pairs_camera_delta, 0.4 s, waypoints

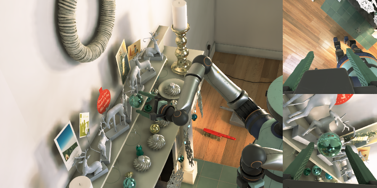R -5 36 1753, -71 -26 65, 12 -96 -26, 76. L 345 340 1285, 11 72 69, -41 -60 69, 80. Camera 2608, -11 -72 -69

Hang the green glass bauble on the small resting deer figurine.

R: position x=-19 y=-7 z=+16 rotation rx=+0.0 ry=-0.1 rz=+0.0 | L: position x=+0 y=+0 z=+0
